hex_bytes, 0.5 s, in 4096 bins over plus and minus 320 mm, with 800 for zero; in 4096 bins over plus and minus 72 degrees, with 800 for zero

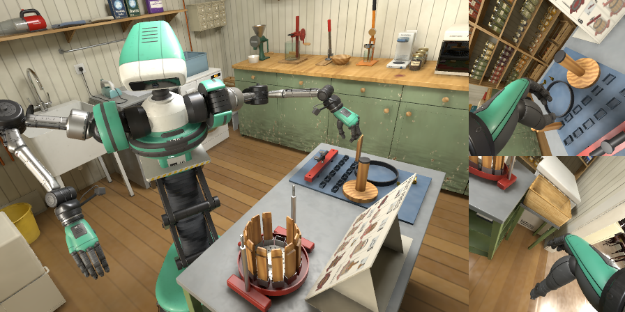R -491 672 595, 0 100 0, 63 0 -77, 96, tips 15 -12 123, 21 105 125, 4 106 125, -12 107 122, -28 104 102. L 439 606 1112, 18 97 16, -66 0 75, 25, tips 15 -27 125, 23 -67 126, 6 -66 125, -10 -40 66, -21 -39 60. Base. Camera 808, -5 50 86, 99 10 0

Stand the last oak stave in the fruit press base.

80080080080080080000080080080080080080080080080080080080080080080055D7FA8F47C47AC72DBEA800800800800800800800800800800800800800800800800800800
